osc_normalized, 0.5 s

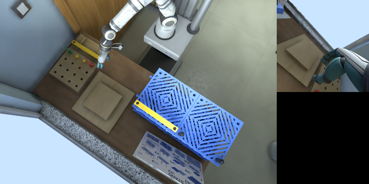R 511 -158 259, 1 0 -100, 100 -1 1, 46, tips 12 10 104, 18 68 105, 3 68 106. Base. Camera 732 237 1264, -18 -13 -98, -56 83 -1

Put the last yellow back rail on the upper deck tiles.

[-0.159, -0.680, -0.332, -0.002, 0.011, 0.014, -0.14, 0.000, 0.000, 0.000, 0.000, 0.000, 0.000, 0.000, 0.000, 0.000, 0.000, 0.000, 0.000]
